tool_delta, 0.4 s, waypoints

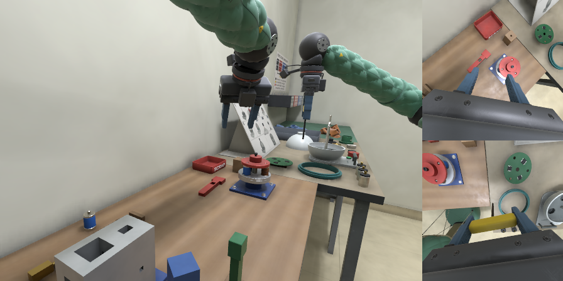R 317 62 731, 1 100 -1, 34 0 94, 79. L 72 76 569, -4 87 49, 99 -1 10, 58. Camera 283, 1 22 98, 100 -4 0

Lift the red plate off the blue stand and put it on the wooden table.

R494507499500500502490 L514566563501492500500
